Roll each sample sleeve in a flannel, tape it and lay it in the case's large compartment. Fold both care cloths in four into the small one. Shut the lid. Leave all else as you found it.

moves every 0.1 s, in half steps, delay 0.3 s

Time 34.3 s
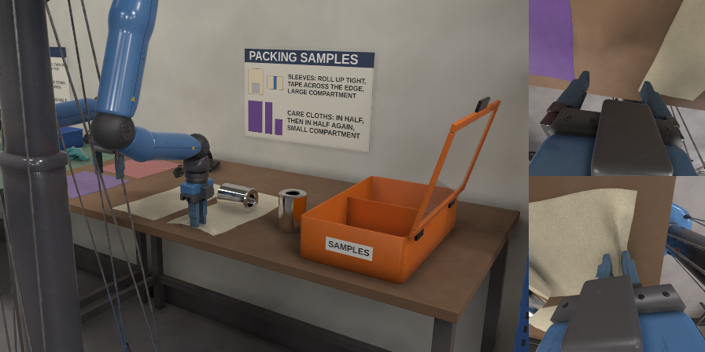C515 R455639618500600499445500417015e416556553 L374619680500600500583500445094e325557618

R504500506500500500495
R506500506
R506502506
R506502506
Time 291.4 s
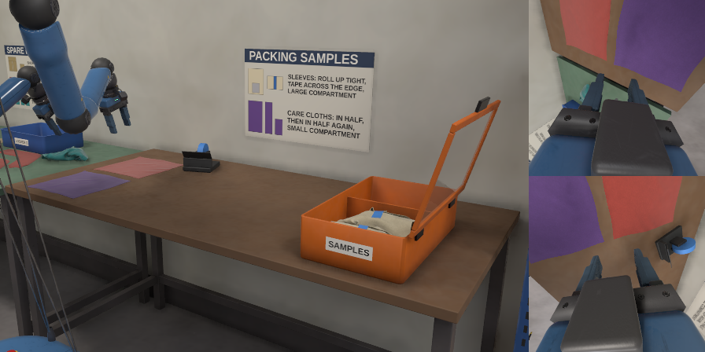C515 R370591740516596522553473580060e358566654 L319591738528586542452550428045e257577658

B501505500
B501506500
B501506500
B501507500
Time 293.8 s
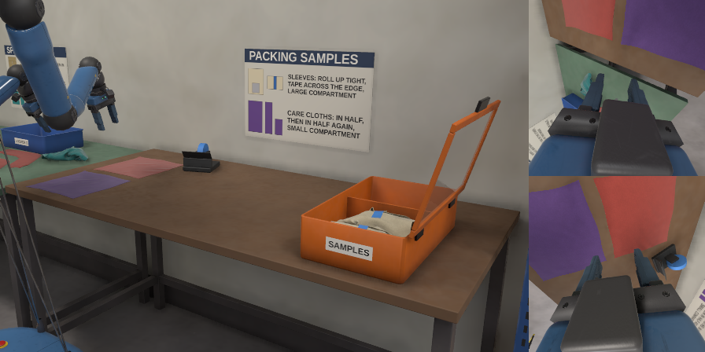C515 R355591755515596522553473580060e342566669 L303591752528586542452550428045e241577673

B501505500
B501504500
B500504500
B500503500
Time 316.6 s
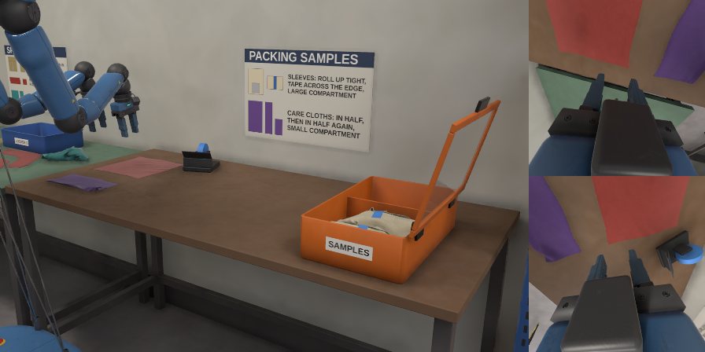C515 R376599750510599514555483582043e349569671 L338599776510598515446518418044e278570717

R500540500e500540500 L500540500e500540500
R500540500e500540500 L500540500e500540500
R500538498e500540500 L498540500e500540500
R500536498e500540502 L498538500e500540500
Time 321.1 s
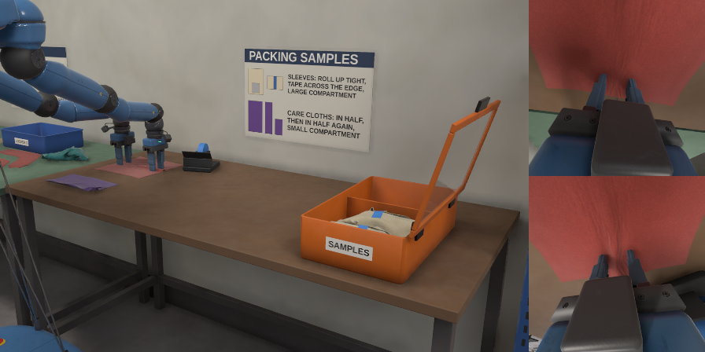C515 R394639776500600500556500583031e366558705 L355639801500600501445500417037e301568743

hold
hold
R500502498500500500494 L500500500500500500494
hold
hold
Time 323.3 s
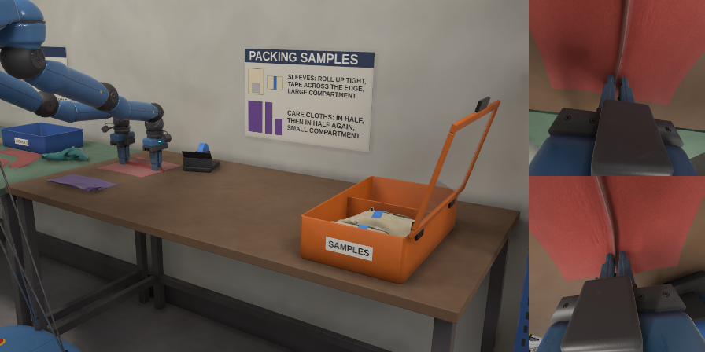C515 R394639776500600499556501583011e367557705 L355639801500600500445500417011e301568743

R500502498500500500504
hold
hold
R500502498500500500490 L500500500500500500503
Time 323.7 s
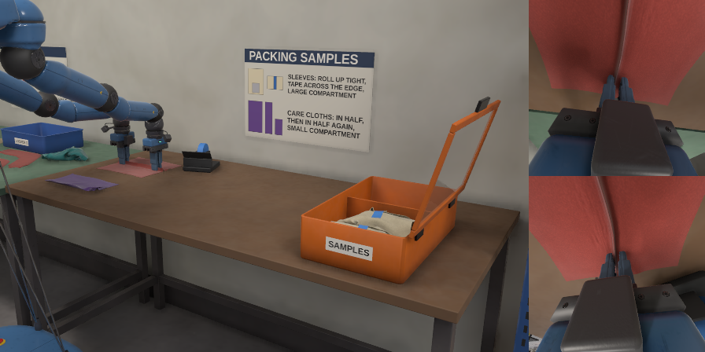C515 R394639776500600499556500583011e366558705 L355639801500600500445500417011e301568743

hold
L500500500500500500495
hold
hold
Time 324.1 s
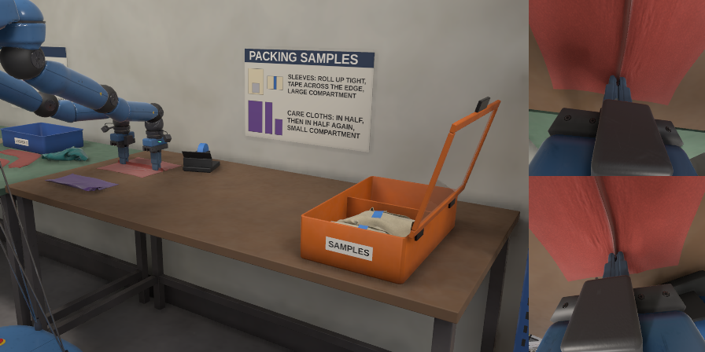C515 R394639776500600499556500583002e366559704 L355639801500600501445500417005e300568743

hold
hold
hold
hold
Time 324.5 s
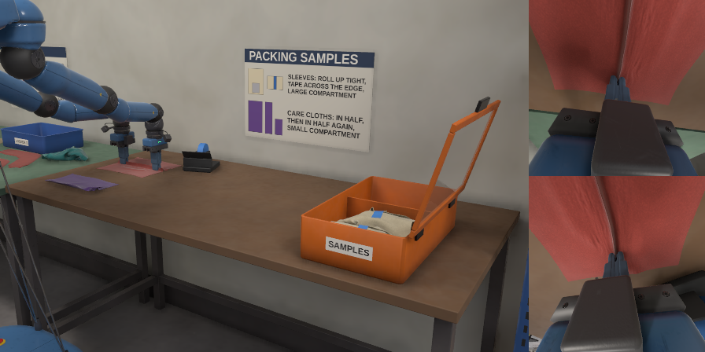C515 R394639776500600500556500583002e366559704 L355639801500600501445500417002e300568743

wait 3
R500486500 L500482500502500498500
R498470498502500498500 L500466500
R498460498504500496500 L500462500502500498500
R498458496504500496500 L500460500504500498500
R498458498504500498500 L500460498504500496500
R498460498504500498500 L500460500504500496500
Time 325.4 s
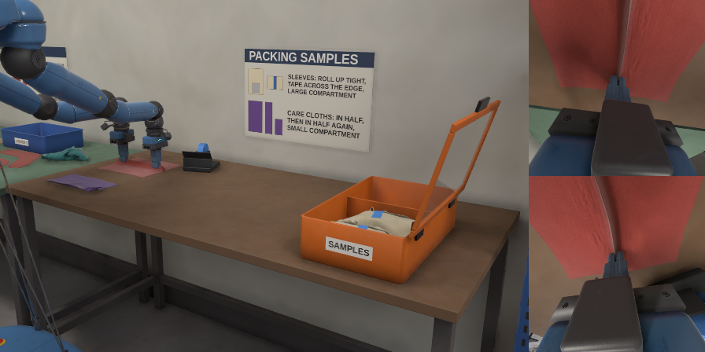C515 R394636776501600500556499583002e365564702 L355636801501600502445502417002e299571742

R500460498 L500460502504500498500
R500460498504500496500 L500460500504500498500
R500458500508500493500 L502458500508500495500
R500456500513500491500 L502456502515500491500
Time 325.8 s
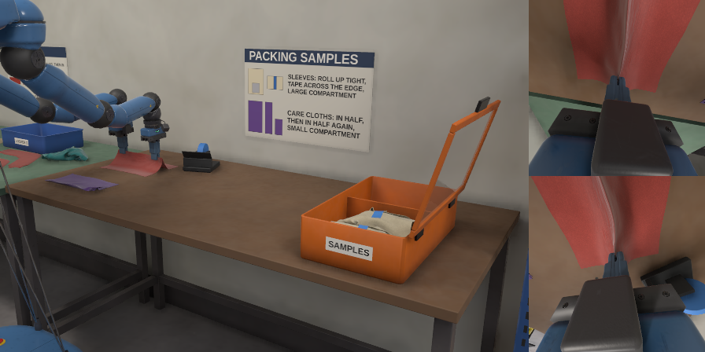C515 R394627775503600504556495583002e364571698 L355627801503600505445506417002e298574741

R500452502517500491500 L500454500517500489500
R500456500517500489500 L500454498515500489500
R500462500515500489500 L500460500515500489500
R502468502515498489500 L502468504517500491500
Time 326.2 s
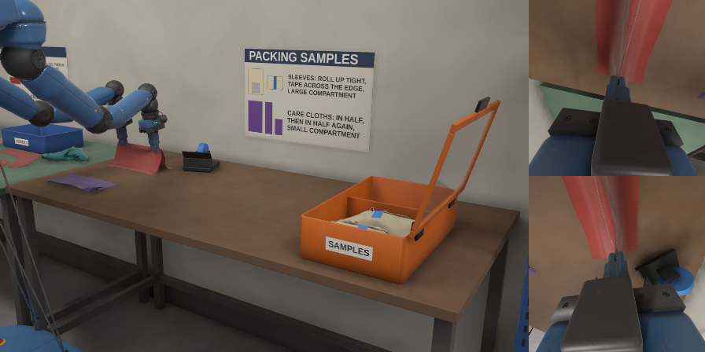C515 R394618775508599510556487582002e362575696 L355617802508599512445514417002e297577738

R502474504513498491500 L502476504514500493500
R504480506510500493500 L504480504510500493500
R503488508510500495500 L504488506508500493500
R503492508508500495500 L503492508508500495500
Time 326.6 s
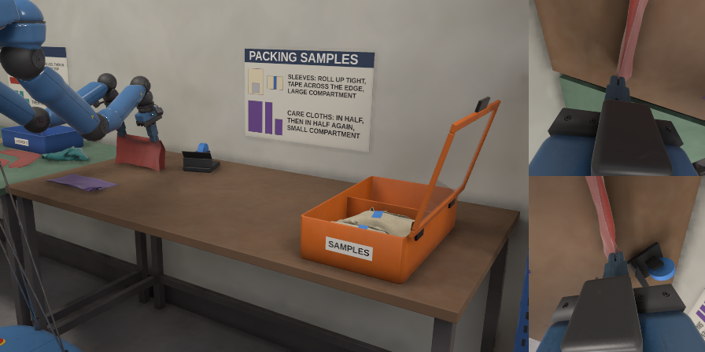C515 R394609776516596523553473580002e360580692 L355609802515596524447528420002e294582735

R504494504506500496500 L504494506506500496500
hold
hold
hold
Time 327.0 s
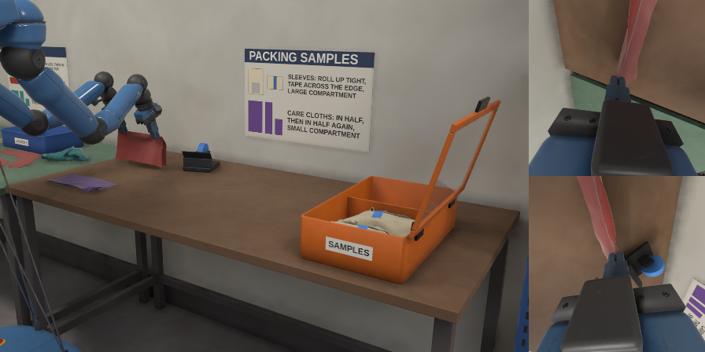C515 R395606777520593529552464578002e359582690 L356606803520593531449537422002e293584733

hold
hold
L498500498
hold
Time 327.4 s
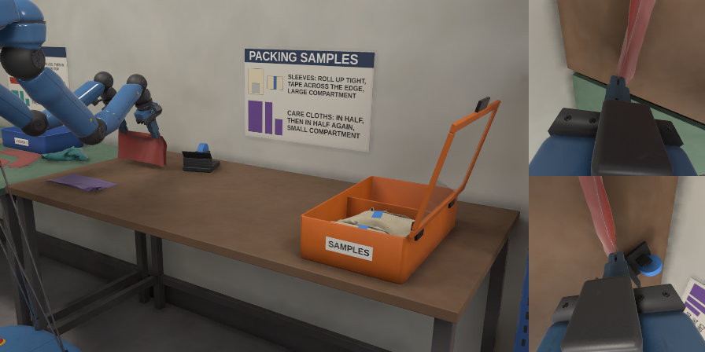C515 R395606777521593531552463577002e359583690 L357605803521593532449538423002e293584733

hold
hold
hold
hold
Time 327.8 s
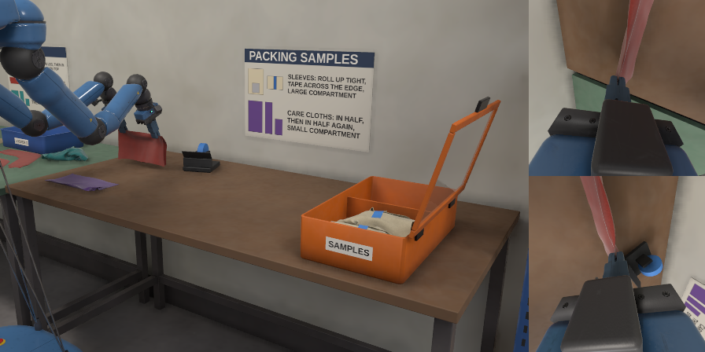C515 R395606777521593531552463577002e359583690 L356605803521593531449538423002e293584733

hold
hold
hold
hold
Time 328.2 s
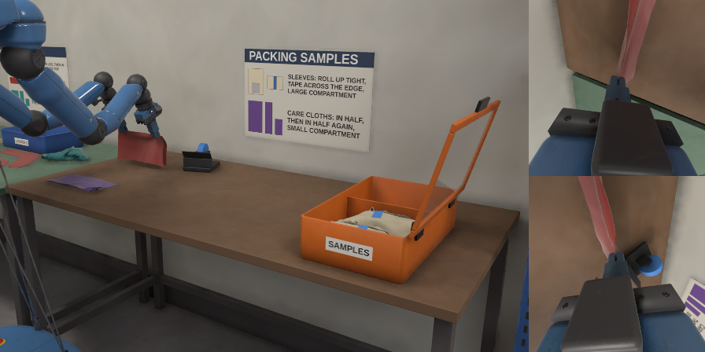C515 R395606777521593531552463577002e359583690 L356605803521593531449538423002e293584733

hold
hold
hold
hold
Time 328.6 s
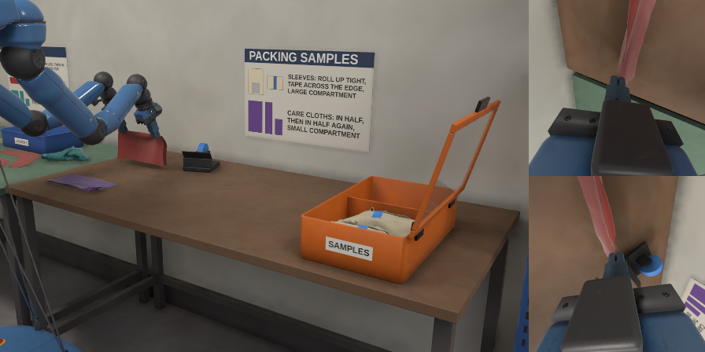C515 R395606777521593531552463577002e359583690 L356605803521593531449538423002e293584733

hold
R498502498 L498500498
R491508487502500496500 L491506487504500498500
R483514477506500494500 L483514477506500496500
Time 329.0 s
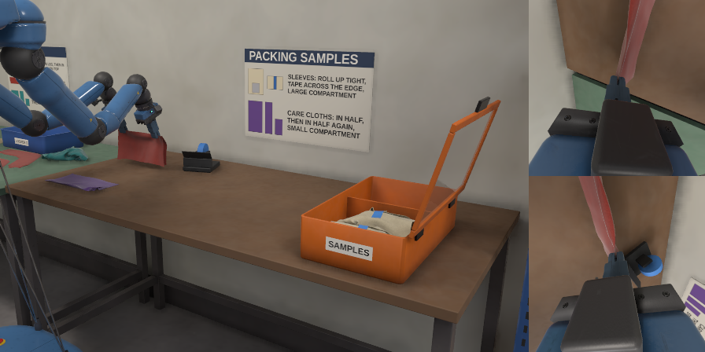C515 R395606777521593531552463577002e359583690 L356605803521593531449538423002e293584733

R480518469508500495500 L480520469508500495500
R478520465508500495500 L480522467508500495500
R476524464506500494500 L478524463508500495500
R474526462506500494500 L474526460506500494500
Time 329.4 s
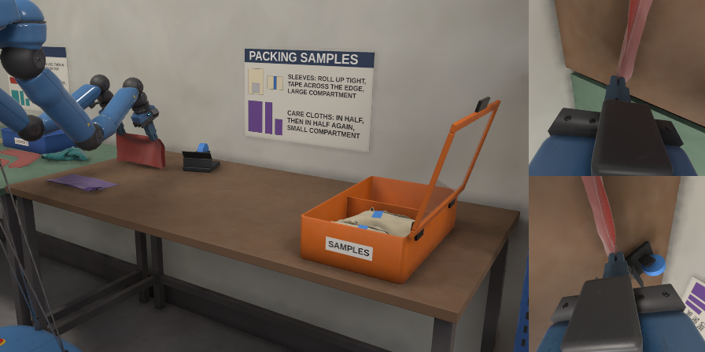C515 R393608774523591534551459576002e357587687 L354608800522591534450541424002e290588730

R474528462508500497500 L474528462506500494500
R474528462508500497500 L474528462508500497500
R476528464504500496500 L476530464506500496500
R480530467502500496500 L480530469
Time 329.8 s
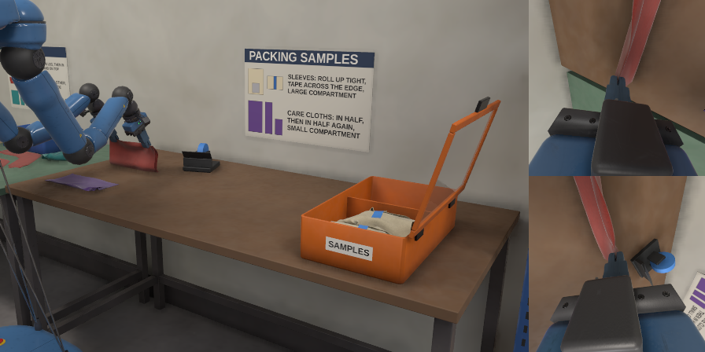C515 R387614766527588539549453574002e351596676 L349613791526588540452548427002e283597721

R482530473502500498500 L482530473502500498500
R482532475502500498500 L482530473
R484530475504500498500 L484530475502500498500
R484528475 L485528477
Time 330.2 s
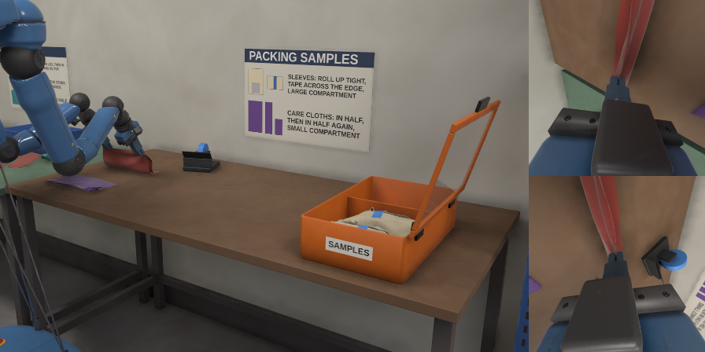C515 R382620758529586542547449572002e347603665 L344620784529586543453551429002e274604712

R483526477 L485526477502500500500
R485526477 L485526477
R485524477 L485526477
R485524479 L485524479
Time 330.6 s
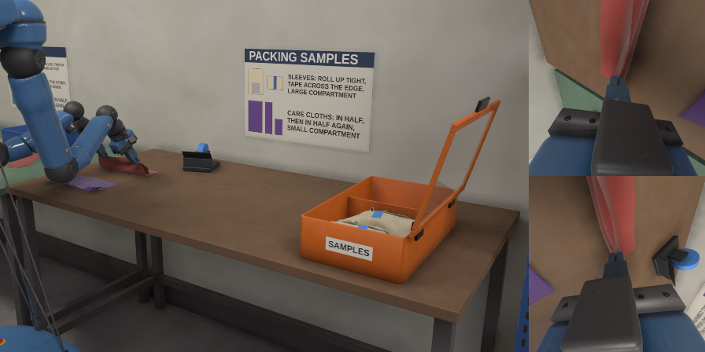C515 R378627753530585543547447571002e344607656 L340627778529585544453553429002e268607705

R487524479 L487524479
R487524481 L487524481
R487522483 L487522481
R489520483 L489520483
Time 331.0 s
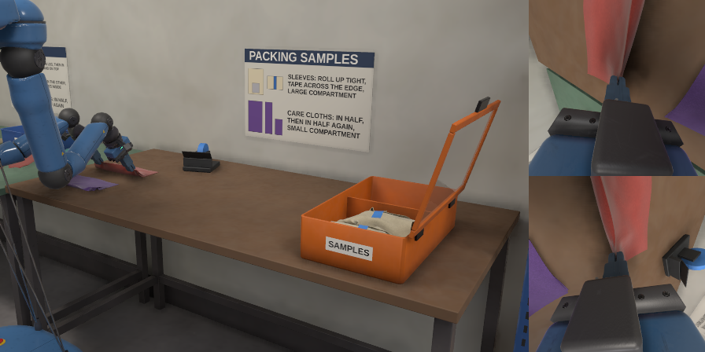C515 R375633748529585543547448571002e342609650 L337632774529585544453553429002e263609700

R495510490 L495510492
L498502498
R500500500 L500500500
hold
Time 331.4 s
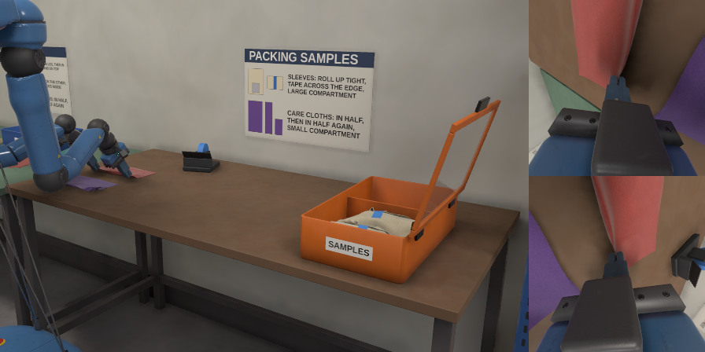C515 R373637744529585543547448571002e340610644 L334637770529585544453553429002e258611696

R500500500500500500510 L500500500500500500510
R500498500500500500505 L500498498500500500505
R498498498498500500508 L498498498498500500507
R498498498498500502500 L498498498
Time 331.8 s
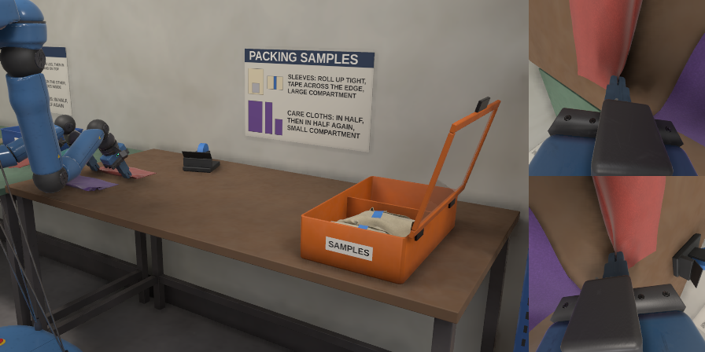C515 R373637744529585543547448571002e340610643 L334637770529585544453553429002e258611696

R498498498498500502500 L498498498498500502507
R498498498498500502509 L498498496
R498498496496500502510 L498498496496500502512
R497498492494500504500 L494500494494500504500
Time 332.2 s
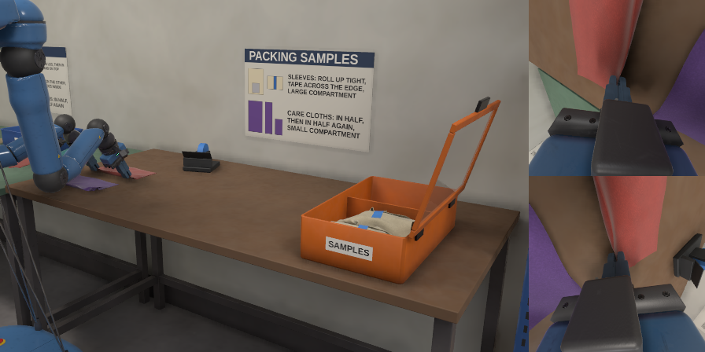C515 R372637744529586542548449572005e340610644 L334637769529585543453552429004e258611696

R493498490492500505503 L493500490492500505503
R491500487490500507500 L491500485490500507500
R489500485490500507500 L491500485490500507500
R491500485490500507500 L491498487490500507500
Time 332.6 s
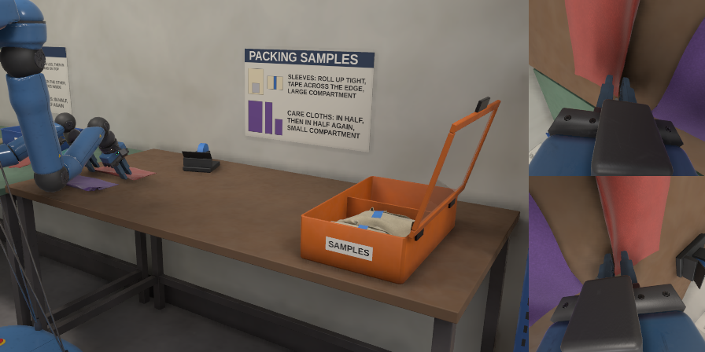C515 R372637742527588539549453573020e340610645 L333637768527588540452548427019e259610697

R491498487490500507507 L491496487490500507507
R493492490490500507500 L495492490490500507500
R495486492490500507504 L495488492490500507504
R496476496490500507500 L496478494490500507500
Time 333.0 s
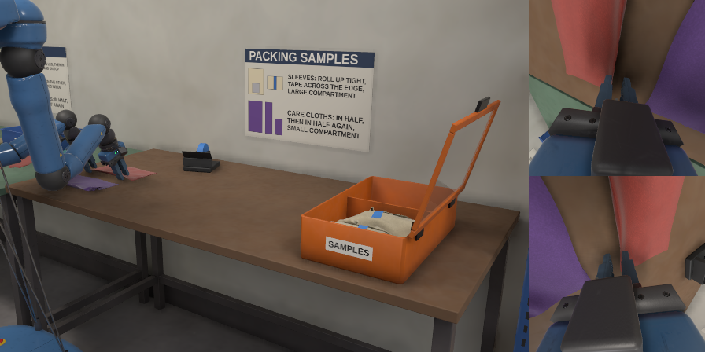C515 R370637739522592532551461577026e341609647 L331637765522592533449539423025e260610698

R498472498490500507500 L496472496490500507500
R498482498 L498482498
L500494500
hold
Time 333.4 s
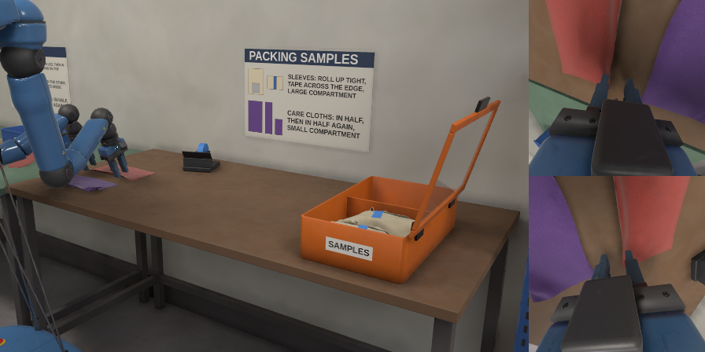C515 R368633738516596524553471580031e342608651 L330633763517595525447530421030e264609701

hold
hold
hold
R502492500e500492502 L500492500e502492502
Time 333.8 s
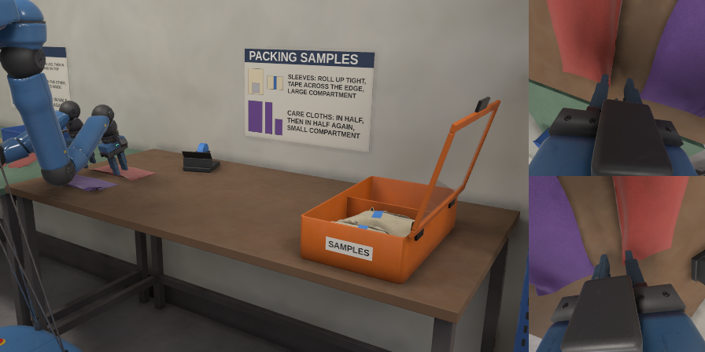C515 R368632738515596523553473580031e343608653 L330631763515596524447528420030e265608703

R500478500e500478502 L500478500e502478502
R500462500e500464502 L500462500e502464502
R500452498e500458504 L498452498e502458502
R500450498e502458504 L500450498e504458502
R500454500e500460504 L500454500e504460502
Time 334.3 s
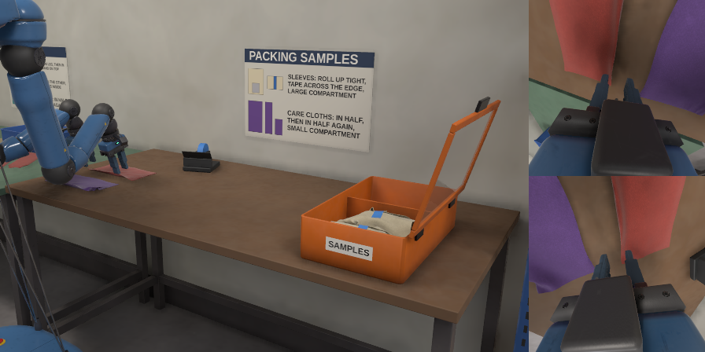C515 R368629738515596523553473580031e343606653 L330629763515596524447528420030e266606703

R500460500e500460504 L500460500e502460502
R500462500e500460502 L500464500e500460500
R500462500e500460502 L500462500e500460500
R500462500e500460502 L500460500e500460502
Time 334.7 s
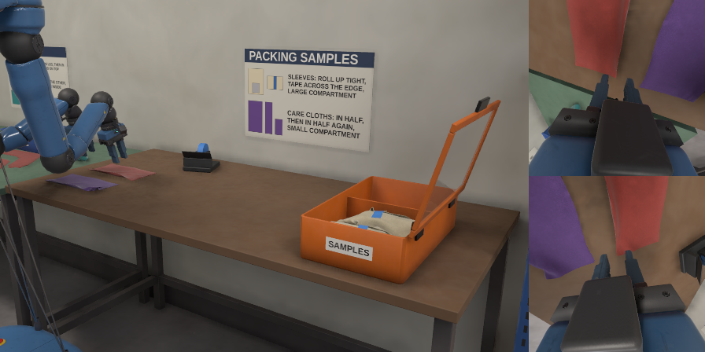C515 R368619738515596523553472580031e343596654 L330618763515596524447528420030e266597703

R498462500e500460500 L500462500e500460500
R498464500e500460500 L500464500e498460500
R500472498e498462496 L500472500e496462498
R500484498e498476496 L500486500e496476498
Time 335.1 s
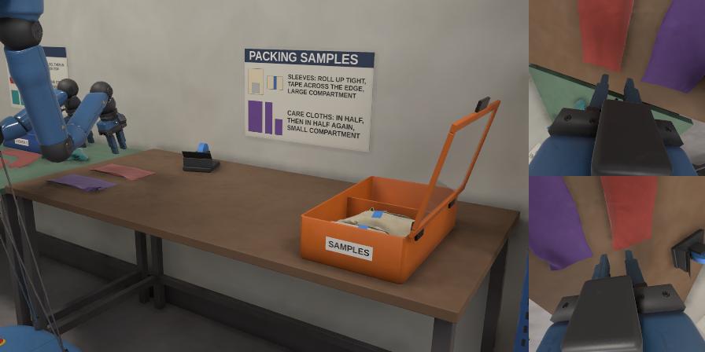C515 R369610738515596523553473580031e343588654 L330610763515596524447528420030e266588703

R500496500
hold
hold
hold
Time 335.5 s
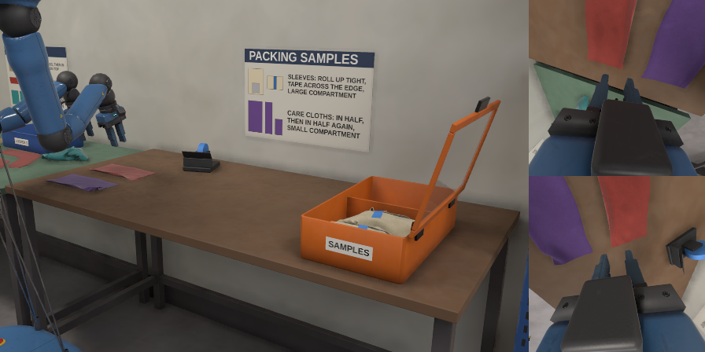C515 R368604738515596523553472580031e343580653 L330604763515596524447529420030e265581703

R503500488500516502500 L508502501496486500500
R506504476500530506503 L518508501494470500503
R508506472499532508500 L522512501494466498500
R508504472500532506500 L522512503492466497500
